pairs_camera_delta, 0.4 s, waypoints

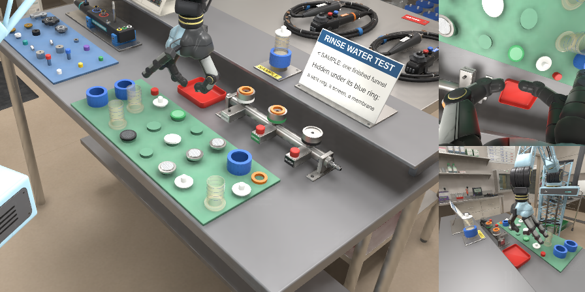R -75 -156 1344, -3 80 61, -84 -35 41, 24, tips 0 -25 158, 30 125 157, 0 22 161, -30 123 159. Camera 1626, 4 -80 -60

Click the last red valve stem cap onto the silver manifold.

position x=-108 y=-31 z=+84 rotation rx=+0.1 ry=+5.4 rz=+4.4 grip=-1 thumb thumb_x=+0 thumb_y=+0 thumb_z=+0 index index_x=+0 index_y=+0 index_z=+0 middle middle_x=+0 middle_y=+0 middle_z=+0 ring ring_x=+0 ring_y=+3 ring_z=-2
